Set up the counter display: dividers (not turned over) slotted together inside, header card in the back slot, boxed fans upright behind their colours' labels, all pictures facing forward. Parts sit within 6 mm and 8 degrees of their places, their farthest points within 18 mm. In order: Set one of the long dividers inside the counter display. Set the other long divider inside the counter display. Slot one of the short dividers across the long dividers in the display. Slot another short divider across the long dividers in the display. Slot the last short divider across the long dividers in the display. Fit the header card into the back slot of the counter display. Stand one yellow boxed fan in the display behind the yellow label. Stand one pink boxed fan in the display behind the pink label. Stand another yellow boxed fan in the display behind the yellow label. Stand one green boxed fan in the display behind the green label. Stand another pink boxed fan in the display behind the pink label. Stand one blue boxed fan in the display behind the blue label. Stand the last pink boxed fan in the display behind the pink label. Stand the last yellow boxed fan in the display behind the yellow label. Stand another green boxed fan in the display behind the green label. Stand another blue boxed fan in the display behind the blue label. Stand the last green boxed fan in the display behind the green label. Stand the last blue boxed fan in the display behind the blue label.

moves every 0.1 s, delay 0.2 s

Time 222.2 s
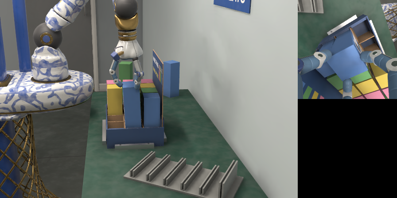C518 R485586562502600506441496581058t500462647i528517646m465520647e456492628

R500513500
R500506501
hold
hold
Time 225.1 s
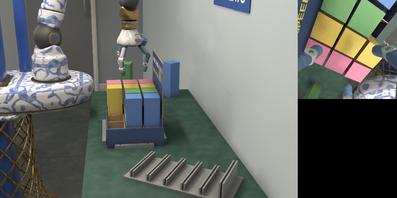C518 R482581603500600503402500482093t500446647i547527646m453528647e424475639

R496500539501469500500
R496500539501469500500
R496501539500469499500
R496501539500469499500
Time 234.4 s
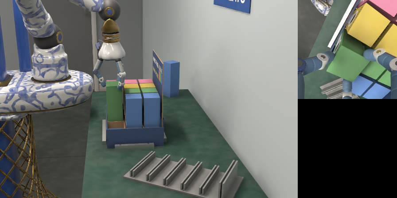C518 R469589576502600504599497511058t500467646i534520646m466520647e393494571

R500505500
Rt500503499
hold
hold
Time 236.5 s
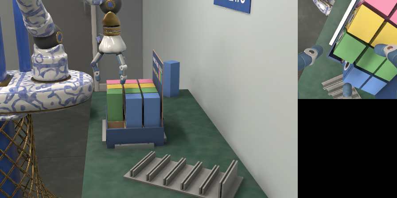C518 R469580576502600503599498511094t500446647i550529646m453527647e391492575

R500484500e497498503
R500494500
hold
hold
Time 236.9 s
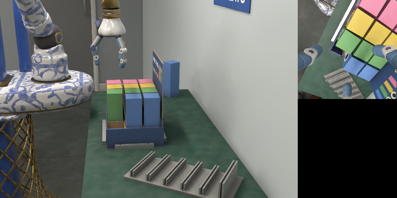C518 R469567576502600503599498511093t500446647i548527646m453527647e388490578

R500499500
R503494501499502499500
R508484504497506497500
R515472508495509495500
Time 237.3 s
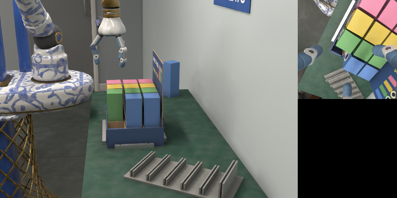C518 R469567576502600503599498511093t500446647i548527646m453527647e388490578

R522462514493513493500
R528454524492516490500
R533450537492518489500
R538451551493519488500
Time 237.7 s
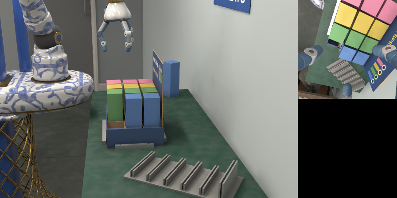C518 R477553581510599494599489496093t500446647i547527646m453527647e389484586

R542458566495518488500e522480558
R543470581497517488500e527484564
R542488595500517490500e533490565
R539508603503516493500
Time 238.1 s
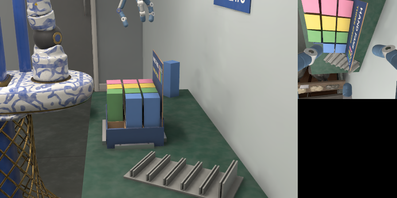C518 R494534605524595480591471471093t500446647i547527646m453527647e396474608

R534527606506515496500e543505558
R525543605509514499500e544512552
R515555598512514503500e544517544
R505561589513514506500e542521537
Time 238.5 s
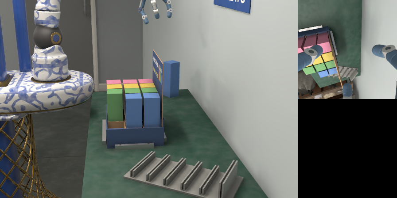C518 R510540650526594478579467449093t500446647i547527646m453527647e413473636

R497561578512514508500e540523530
R492555566511514509500e535522523
R490546553511512509500e529520516
R489535540509510508500e522516510
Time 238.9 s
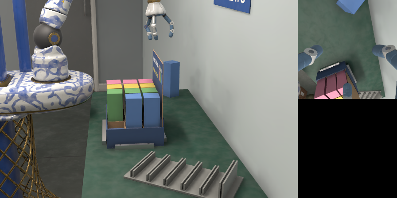C518 R511566687512599489569484429093t500446647i547527646m453527647e432482653

R491523527506507506500e515511506
R495512514504504503500
hold
hold
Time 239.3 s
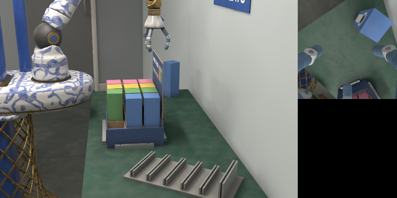C518 R506580702500600499559499419093t500446647i547527646m453527647e443489659

hold
R500500500
R504502501
R518507506500499501500
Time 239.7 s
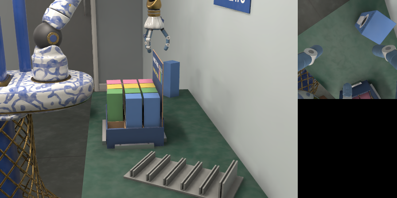C518 R506580703500600500559500419093t500446647i547527646m453527647e443489659

R533512510
R543518509
R542521506
R530522503
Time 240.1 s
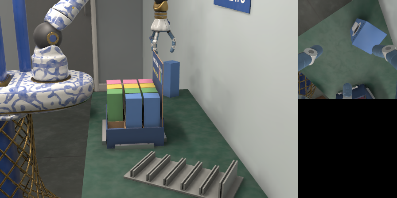C518 R516584706499600500559501419093t500446647i547527646m453527647e449495662

R518520501
R507511500
hold
R500499500
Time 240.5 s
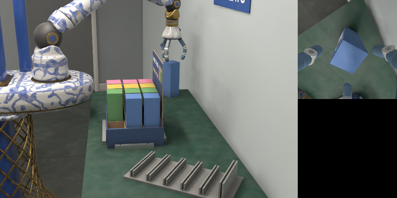C518 R527593707499600500559501419093t500446647i547527646m453527647e460509666

hold
R500501500t500503500i496498500m503498500
R500504500501500500500t500509500i491495500m508495500
R500507500t500511500i489494500m510494500
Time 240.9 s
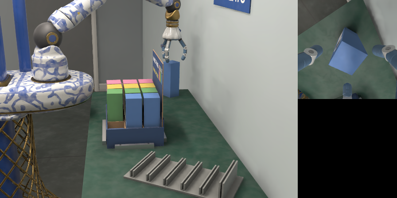C518 R528593707499600500559501419093t500446647i547527646m453527647e460509666

R500509500t500512500i489494500m510494500
R500508500500500499500t500512500i490494500m510494500
R500506500t500512500i490494500m510494500
R499505500t500512500i501501500m500501500
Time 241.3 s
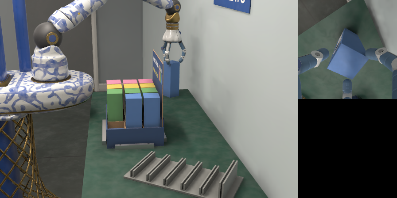C518 R528596707499600501559501419067t500459647i536521647m464521647e461510666

Rt500501499i497499499m503500499
Rt500502498i491496498m508496498
Rt500504498i486492497m513492497
Rt500506498i486493497m514493497
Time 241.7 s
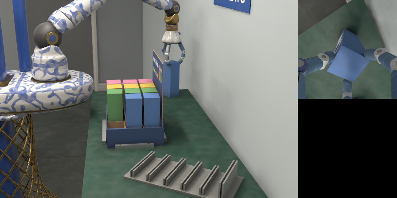C518 R527597707500600501559501419060t500467647i535520646m465520646e461510666

R500498499
R499489497i487495497m513495497
R498477492500499501500
R492466481501496501500
R486463470501494500500
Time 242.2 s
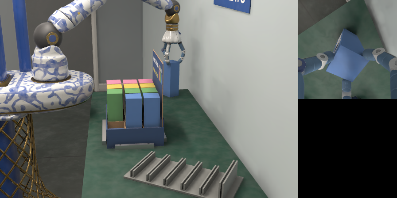C518 R528596707500600501559501419058t500467646i534518646m466518646e460509666

R482465462500492500500
R481468458500491500500
R480471456500491500500i486496497m513496497
R479473455500491500500
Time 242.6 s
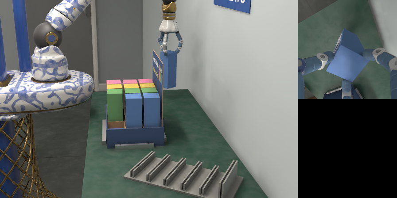C518 R522581695500600502566501425058t500467646i534518646m466518646e453496657

R478474454500491500500
R479474454500491500500
R479475454500490500500
R479476453500490501500
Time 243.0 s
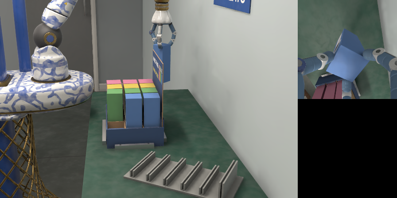C518 R514570676501600503575501434058t500467646i534518646m465518646e440483645

R479478453500490501500
R479478452500490500500
R479479452500490500500
R479481451500490500500
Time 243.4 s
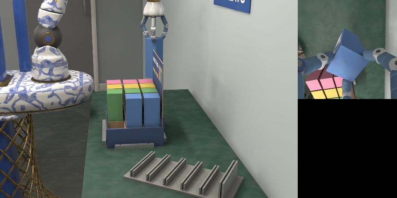C518 R505559656501600504584501446058t500467646i534518646m466518646e427476635

R480483450500490500500
R480484450500490499500
R480485450500490499500m514497497
R480487449500491500500
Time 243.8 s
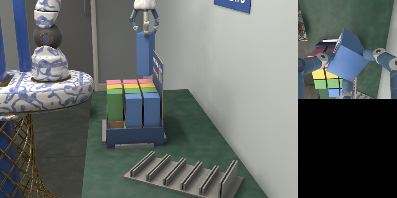C518 R496551635502600505592500460058t500467646i534518646m466518646e414472629

R481490448499491500500
R481492448499490499500
R481493447500490499500
R482495447500490499500
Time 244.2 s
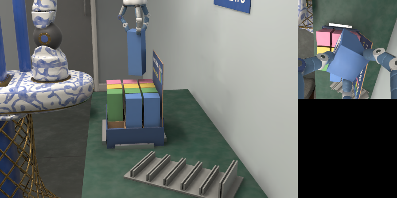C518 R487546613503600506596498473058t500467646i534518646m466519646e406471627

R482497447499490499500t500505499i486497497
R481499448499490499500
R481502448500491499500
R482505447500491499500
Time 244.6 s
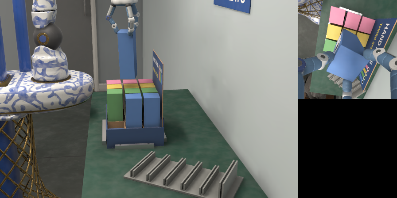C518 R479544591505600507599496488058t500467646i534519647m466519646e405471625

R482510449499491499500
R483518453499491498500i485496496
R485531462500493498500t500504499
R489542472501495498500
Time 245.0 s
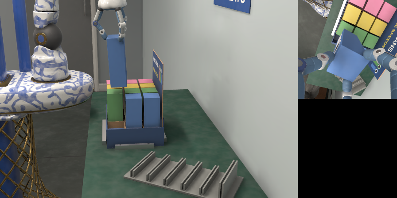C518 R471546568505600508600494502058t500467646i534519647m466519646e411472621

R494548486501497498500
R497548496501499499500
R499540501
R501528502500500499500
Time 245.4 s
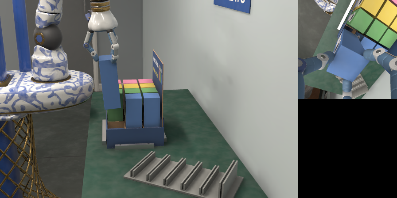C518 R466563556508599511599491511058t500467646i534519646m466519646e420475614

R500514501
Ri485497496
hold
hold
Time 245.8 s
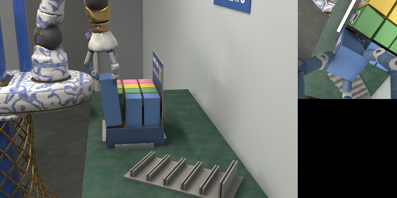C518 R466576556509599512599490511058t500467646i534519646m466519646e424477612

R503500505
R505501509501500499500
R504502507
R502503503m514497497
